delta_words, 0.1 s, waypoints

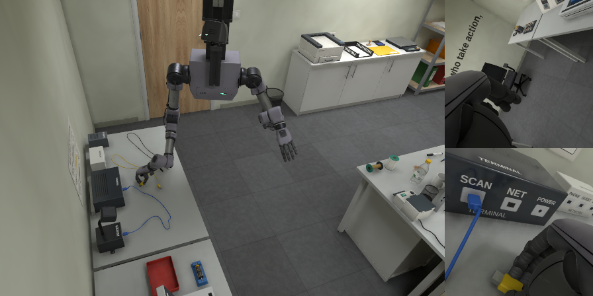R -432 1519 1399, -8 99 -14, -97 -4 25, 11, tips 15 34 124, 22 61 125, 5 60 125, -11 40 59, -27 38 54. L 412 1108 1278, 41 90 -14, 2 14 99, 96, tips 15 12 123, 26 -105 124, 5 -106 125, -16 -106 122, -40 -102 103. Base. Camera 1535, 4 65 76, 100 -6 0

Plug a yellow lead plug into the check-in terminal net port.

R left 2 up 13 away 1 tipaway 0 close 11t503523491i499488495m500489495r500501498l500500499 L right 1 tipaway 0t500500500 B500501500
